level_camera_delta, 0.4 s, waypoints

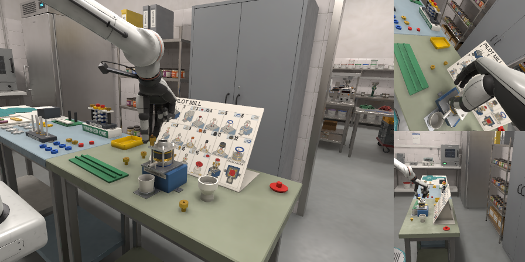R -145 200 727, 0 100 0, 8 0 100, 43, tips 26 28 178, 34 92 178, 9 93 178, -14 57 93, -30 56 84. Base. Camera 371, 1 25 97, 100 -5 0

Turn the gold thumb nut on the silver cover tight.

R521485505501500500482t496517497i500500500m500500500r500500500l500500500 B500500500
